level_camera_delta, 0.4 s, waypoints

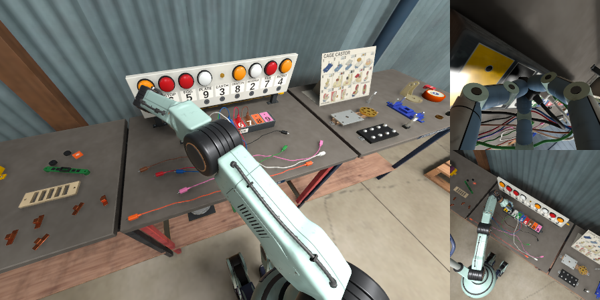R -132 499 576, 53 77 36, 66 -64 39, 5, tips 0 -5 142, 11 6 145, -12 6 145. Base. Head -18 50. Camera 567, 0 76 65, 100 0 0

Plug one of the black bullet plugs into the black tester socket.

R500514500498500500509t500512492i471487478m529487478 B499500500 E505498
